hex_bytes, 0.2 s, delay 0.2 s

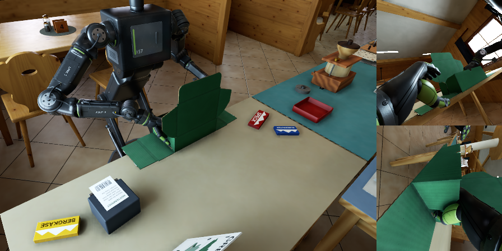R -36 718 798, 47 75 -47, 76 -8 64, 0, tips 16 39 124, 20 51 125, 4 49 125, -13 48 121, -27 49 109. L 123 683 1134, -27 34 -90, -5 93 36, 71, tips 15 -4 125, 21 -89 126, 4 -90 125, -13 -90 122, -27 -91 108. Base. Camera 1517, 4 62 79, 100 -6 0

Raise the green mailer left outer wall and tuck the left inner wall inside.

8007FB801800800800FFF8008008008008008008008008008008008008008008007549FC81492B6CC82342B800800800800800800800800800800800800800800800800800800
